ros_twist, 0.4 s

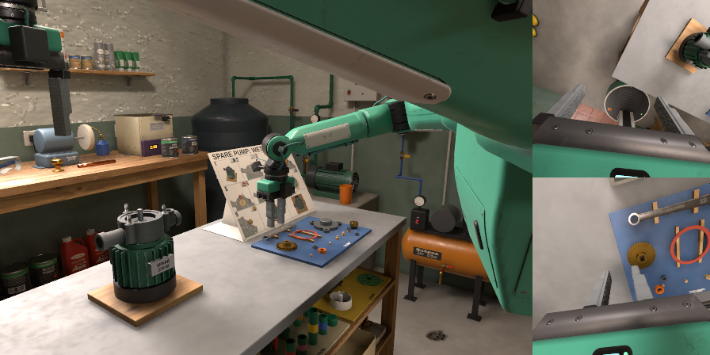R 549 -444 920, 1 1 -100, -36 -93 -1, 33. L 657 192 1225, 0 0 -100, 0 -100 0, 110. Base. Camera 228 518 1265, 33 -92 -21, -94 -34 -1

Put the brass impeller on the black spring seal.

right_twist: {linear: {x: -0.056, y: -0.089, z: -0.091}, angular: {x: 0.01, y: 0.00, z: 0.17}}
right_gripper: {position: 0.033}
left_twist: {linear: {x: 0.000, y: -0.001, z: 0.000}, angular: {x: 0.00, y: 0.00, z: 0.00}}
left_gripper: {position: 0.110}
cmd_vel: {linear: {x: 0.000, y: 0.000}, angular: {z: 0.000}}
